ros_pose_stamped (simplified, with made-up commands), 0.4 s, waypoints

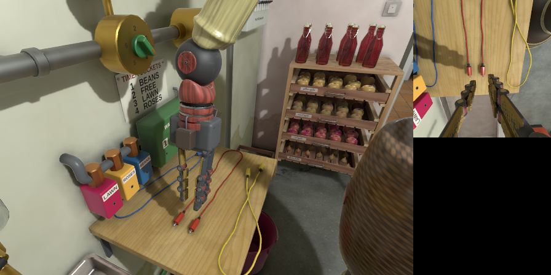R 493 266 102, -2 19 -98, -99 -12 0, 28. Camera 263 543 464, 48 -71 -52, -84 -55 -3
pose: {position: {x: 0.4932, y: 0.2658, z: 0.1023}, orientation: {x: -0.746, y: 0.658, z: 0.073, w: 0.066}}
gripper: {position: 0.0280}

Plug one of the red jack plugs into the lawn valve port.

pose: {position: {x: 0.5047, y: 0.2729, z: 0.0772}, orientation: {x: -0.746, y: 0.657, z: 0.077, w: 0.074}}
